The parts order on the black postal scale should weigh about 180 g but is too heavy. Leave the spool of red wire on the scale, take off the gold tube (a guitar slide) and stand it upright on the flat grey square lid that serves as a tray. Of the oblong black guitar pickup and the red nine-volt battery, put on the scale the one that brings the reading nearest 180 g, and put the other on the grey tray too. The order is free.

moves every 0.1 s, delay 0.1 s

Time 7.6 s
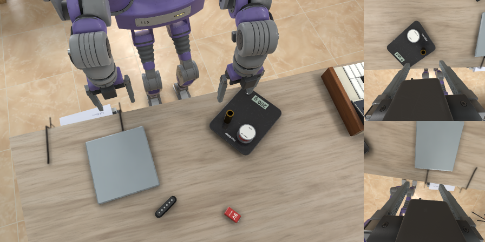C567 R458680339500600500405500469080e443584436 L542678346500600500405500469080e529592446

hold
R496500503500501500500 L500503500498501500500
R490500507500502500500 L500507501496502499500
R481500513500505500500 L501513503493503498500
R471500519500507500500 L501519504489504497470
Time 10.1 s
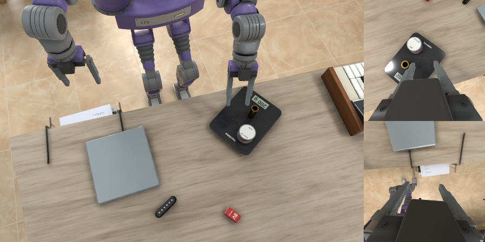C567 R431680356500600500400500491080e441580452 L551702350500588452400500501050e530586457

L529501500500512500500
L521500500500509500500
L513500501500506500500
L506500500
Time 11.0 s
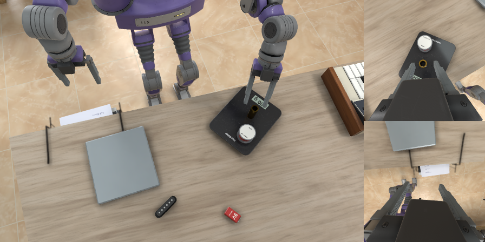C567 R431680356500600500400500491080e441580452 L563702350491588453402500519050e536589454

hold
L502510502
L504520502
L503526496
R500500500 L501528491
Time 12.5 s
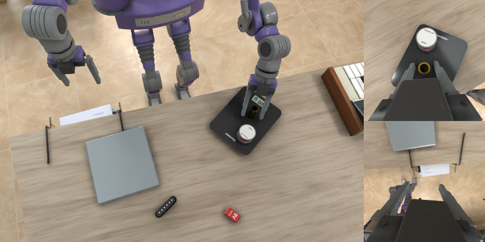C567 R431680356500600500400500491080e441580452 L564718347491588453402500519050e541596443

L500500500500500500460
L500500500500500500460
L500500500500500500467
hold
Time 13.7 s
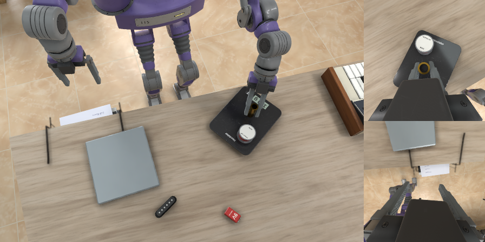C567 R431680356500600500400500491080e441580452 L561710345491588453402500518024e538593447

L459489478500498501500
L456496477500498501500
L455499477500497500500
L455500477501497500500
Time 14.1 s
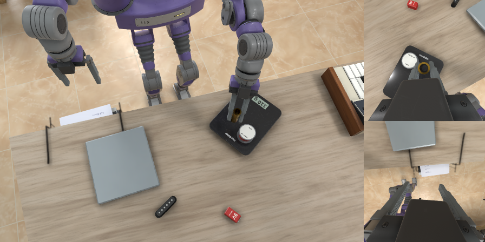C567 R431680356500600500400500491080e441580452 L544704336492588454401499516024e532592447

L455500477501498500500
L455500477500498500500
L455500477500497501500
L455500478501497501500
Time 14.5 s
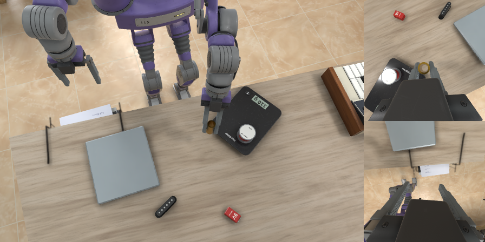C567 R431680356500600500400500491080e441580452 L524704326494589454401500511024e526595441

L455500478501497500500
L456500477
L456499477500498500500
L455499477500497501500
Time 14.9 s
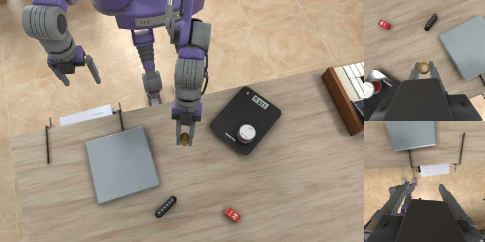C567 R431680356500600500400500491080e441580452 L504704316496590456400499507024e519601434

L455500477501497501500
L456500477501498500500
L456500477500498500500
L455500477500497501500
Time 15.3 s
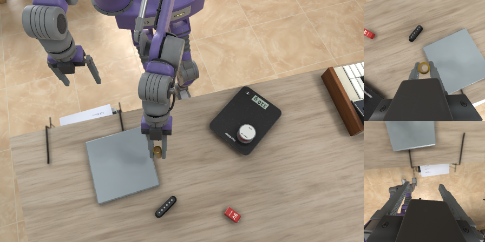C567 R431680356500600500400500491080e441580452 L484704306498590457400499503024e510610426

L456502478500497501500
L462510481500498500500
L469518485
L481517490
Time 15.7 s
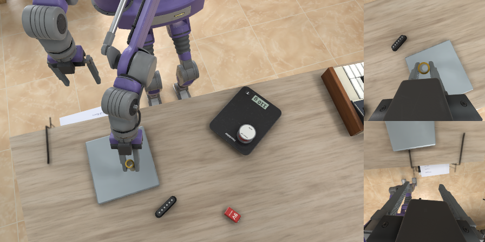C567 R431680356500600500400500491080e441580452 L465706296499591458400498499024e500625418

L490513495
L496508498
L498504499
hold
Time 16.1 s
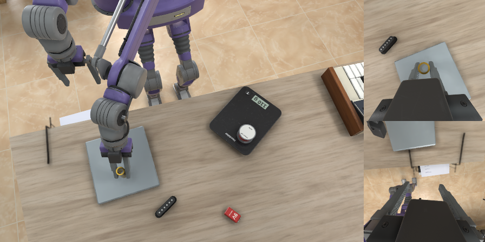C567 R431680356500600500400500491080e441580452 L459712293499590457400498499024e496634415

L500501500
hold
L500500500
hold
hold
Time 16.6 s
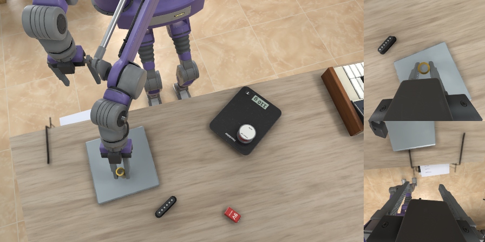C567 R431680356500600500400500491080e441580452 L459713293499590457400498499024e496634415

L500506500
L500512501
L500512501500499500500
L500508500
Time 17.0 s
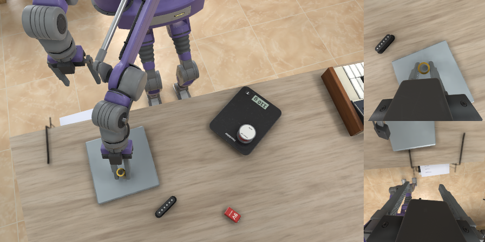C567 R431680356500600500400500491080e441580452 L459716293499590457400498499024e496635414

L499505500
L500503500
L500502500
hold
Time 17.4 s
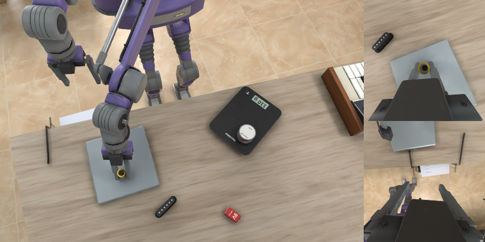C567 R431680356500600500400500491080e441580452 L459718293499590457400498498024e496637414

hold
L500500500500500500526
hold
hold
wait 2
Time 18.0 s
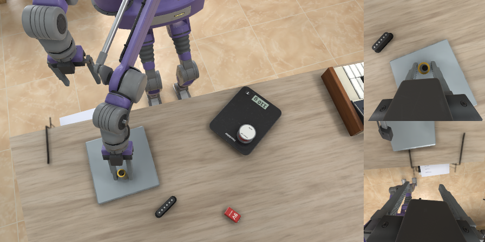C567 R431680356500600500400500491080e441580452 L459718293499590457400498498042e496637414

hold
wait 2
L500491503
L501479506
L503466508499502500500
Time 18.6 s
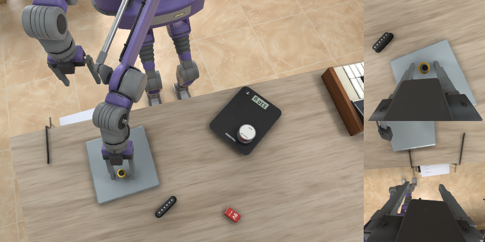C567 R431680356500600500400500491080e441580452 L459717294499590457400498498050e496635415

L508459508498504500500
L517462501495509500500
L525471493492513500500
L528483489491515501500
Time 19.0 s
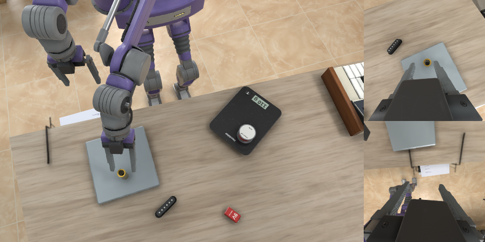C567 R431680356500600500400500491080e441580452 L463701296496589454400498506050e500622420

L529493489491515501493
L529498489492515502500
L528499489492515502500
L528499489492515503500
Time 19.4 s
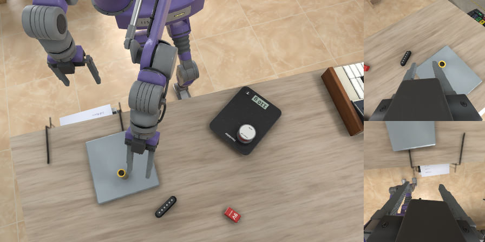C567 R431680356500600500400500491080e441580452 L476696291483582445404499528043e510615422

L528499490492515503500
L528500490492516504500
L527503491492516504500
L527513491492515504500
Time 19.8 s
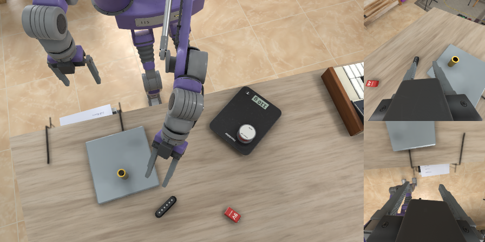C567 R431680356500600500400500491080e441580452 L488696287466573442413499550043e518616421

L525524491493514505500
L521530493495512504500
L515530495496509503500
L509523497497505502500
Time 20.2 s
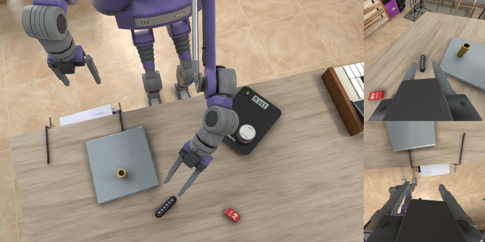C567 R431680356500600500400500491080e441580452 L499705283449565443425500567043e527627414

L505515499499503501500
L502508500
L501504500500501500500
L501502500
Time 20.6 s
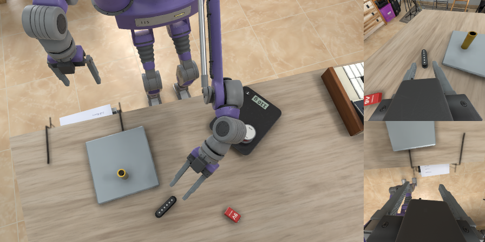C567 R431680356500600500400500491080e441580452 L502712282445562445429500571043e529634412

hold
hold
hold
L494506494
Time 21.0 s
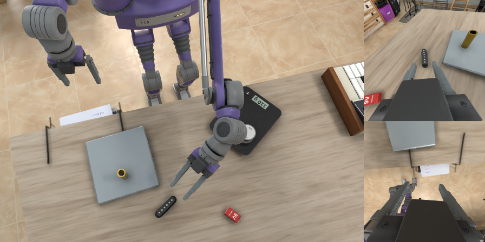C567 R431680356500600500400500491080e441580452 L502713282444562445430500571043e529634411

L488513488
L484518484
L483520483
L486516486
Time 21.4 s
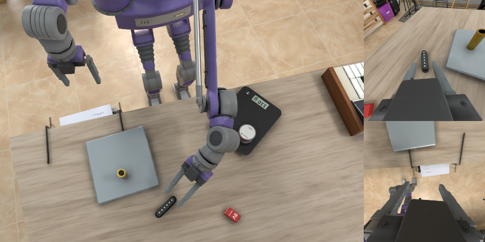C567 R431680356500600500400500491080e441580452 L496719277444562445430500571043e527642409

L491511490
L494507494
L496504496
L498502498
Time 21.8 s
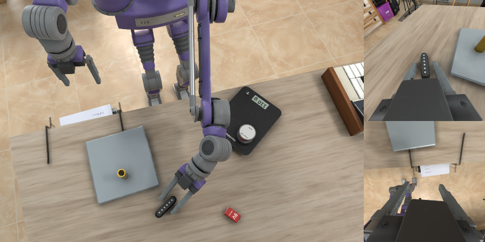C567 R431680356500600500400500491080e441580452 L493723273444562445430500571043e525653406

hold
hold
L500500500500500500460
L500500500500500500460
L500500500500500500460
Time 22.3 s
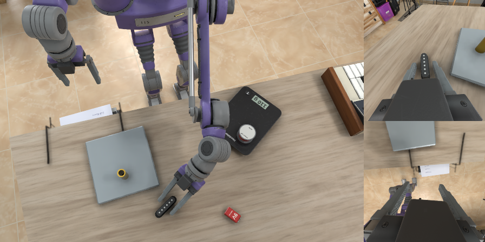C567 R431680356500600500400500491080e441580452 L492724272444562445430500571043e525654406

L500500500500500500472
hold
hold
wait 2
L501490502
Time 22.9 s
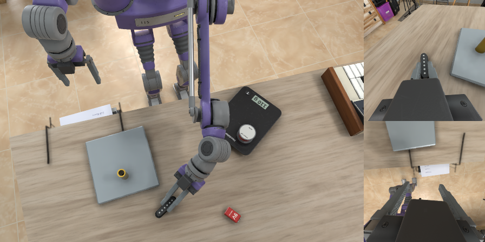C567 R431680356500600500400500491080e441580452 L492724272444562445430500571017e525654406

L504478504
L508466510
L512459516500499500500
L521467526
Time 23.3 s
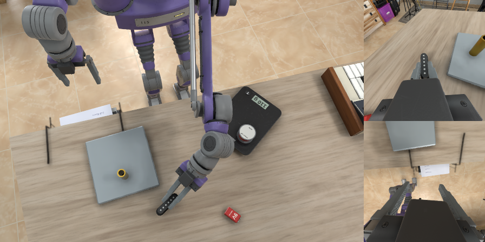C567 R431680356500600500400500491080e441580452 L494715274445562445430500571017e526644408

L528481535500499501500
L532492539500499501500
L533497541500499500500
L533500541501499500500
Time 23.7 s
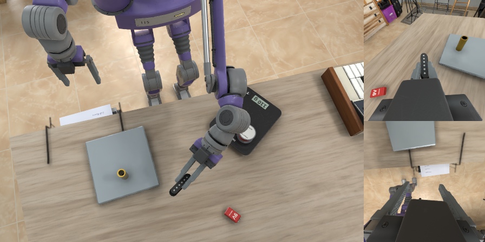C567 R431680356500600500400500491080e441580452 L505705288445562443428500569017e530623417

L533501541501498500500
L533501541
L534500541500499500500
L534500541500498500500
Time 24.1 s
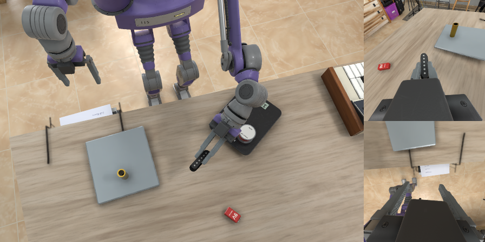C567 R431680356500600500400500491080e441580452 L520705307447562442426500567017e536611426

L533500541
L532500541501499500500
L533500541501498500500
L534501541
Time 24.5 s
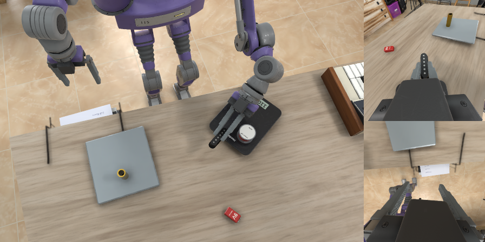C567 R431680356500600500400500491080e441580452 L535705325449562441424500565017e541603435

L533502541500499500500
L529509537500499500500
L525516531500499500500
L517518520
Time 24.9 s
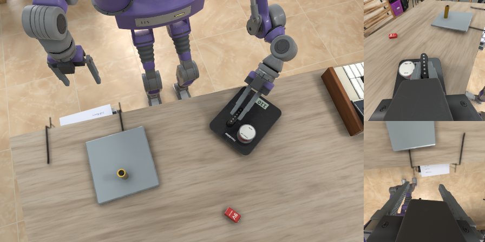C567 R431680356500600500400500491080e441580452 L549706343450562439423500564017e546599441

L509515511
L503510504
L501505502
L501503501
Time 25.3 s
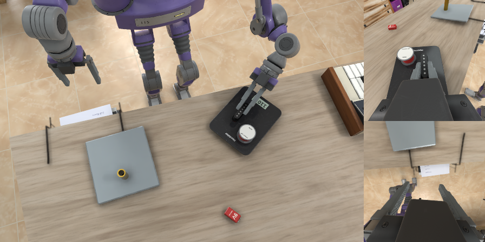C567 R431680356500600500400500491080e441580452 L554713349450562439423500563017e550602440

hold
hold
L500500500
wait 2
L500506500
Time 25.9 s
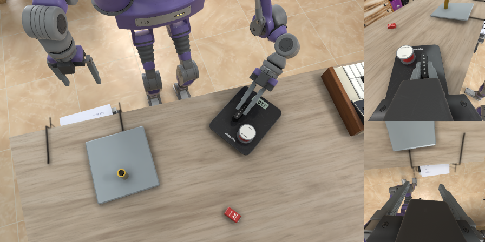C567 R431680356500600500400500491080e441580452 L554714349450562439423500563017e550602440

L500511500
L501511499
L501508499
L500505500
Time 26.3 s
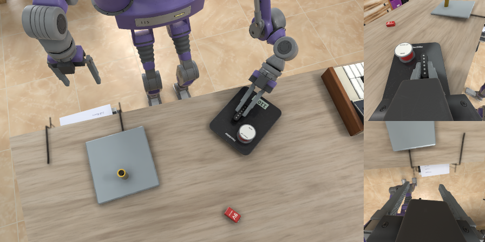C567 R431680356500600500400500491080e441580452 L554717349450562439423500563017e551605438

L500503500
hold
L500501500
hold
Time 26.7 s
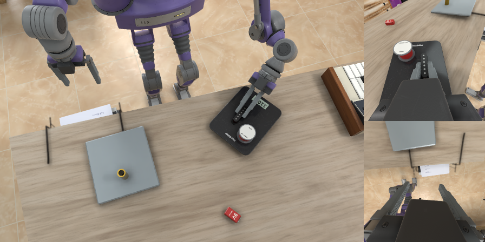C567 R431680356500600500400500491080e441580452 L554719349450562439423500563017e552606437

hold
L500500500501500500526
hold
hold
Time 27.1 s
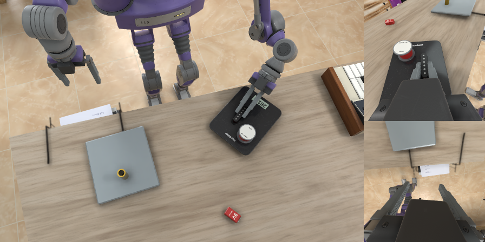C567 R431680356500600500400500491080e441580452 L554719349450562440423500563017e552606437

hold
hold
hold
hold
